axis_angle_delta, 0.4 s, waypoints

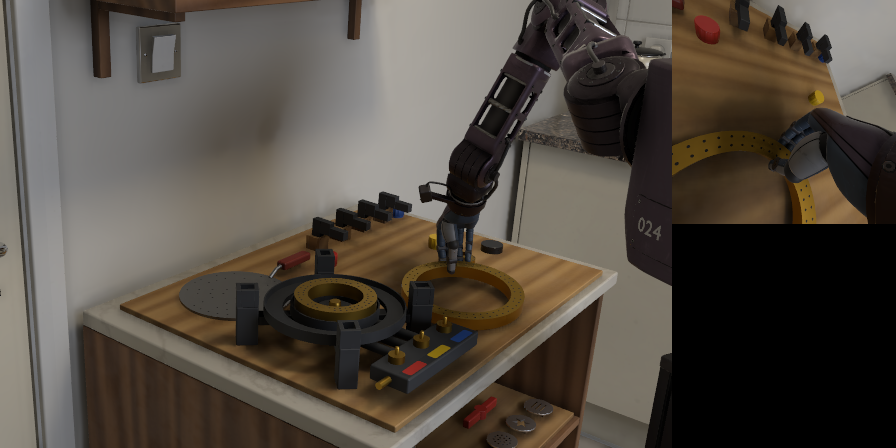R 6 -536 40, 6 24 -97, -33 -91 -25, 15, tips 13 25 104, 17 52 105, 3 53 105, -10 50 102, -23 50 92. Base. Camera 846 595 613, -45 -82 -34, -88 46 5

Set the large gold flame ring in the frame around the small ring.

position: 1.8 0.3 8.7; rotation: 0.55 -0.12 -0.83 6.6; gripper: 0.0; thumb: 0.6 4.2 -2.7; index: 0.0 -2.3 -1.0; middle: 0.1 -1.4 -0.6; ring: 0.0 -0.5 -0.2; little: 0.0 0.1 0.0
base: 0.0 0.0 0.0
